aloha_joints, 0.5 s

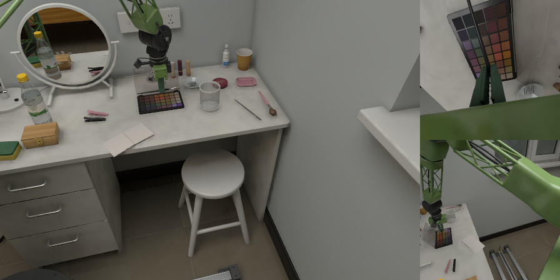R joints -14 56 100 1 24 -139, 864 207 54, 0 0 -100, 46 89 0, 6. Torso joints 721. Base. Camera 308 -703 772, 49 54 -68, 74 -67 0
[-0.252, 0.982, 1.737, 0.009, 0.424, -2.419, 0.06, 0.721, 0.000, 0.000, 0.000]

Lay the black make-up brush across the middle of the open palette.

[-0.252, 1.022, 1.730, 0.007, 0.391, -2.416, 0.00, 0.721, 0.000, 0.000, 0.000]
